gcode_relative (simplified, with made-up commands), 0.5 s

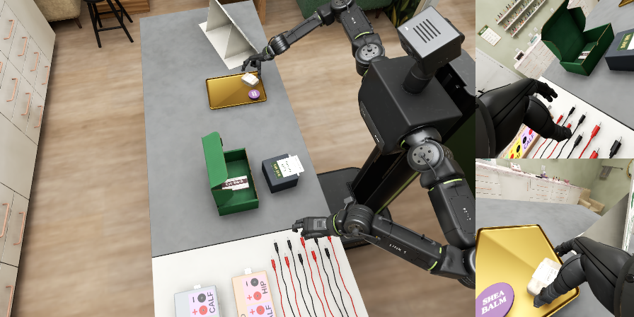R 436 -540 64, 33 29 -90, 65 -76 0, 81, tips 13 -9 104, 20 88 105, 5 88 106, -9 34 55, -18 33 50. L 441 291 172, 8 -3 -100, -94 34 -9, 60, tips 12 -3 104, 20 -76 105, 5 -75 105, -8 -34 56, -18 -33 50. Base. Camera 679 547 1156, -6 -50 -86, -98 20 -4

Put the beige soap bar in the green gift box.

T1 G91 G1 X1.6 Y1.3 Z-33.3 A0.1 B0.1 C-0.5 S80.6
T2 G91 G1 X0.0 Y0.0 Z0.0 A0.0 B0.0 C0.0 S60.1
